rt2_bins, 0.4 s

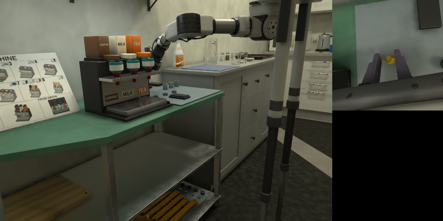R 848 120 905, 56 6 -83, 11 -99 1, 26. Base. Camera -131 1164 1103, 60 -75 -27, -79 -62 -3

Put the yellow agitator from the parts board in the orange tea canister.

0 128 128 122 128 128 128 254 128 128 128
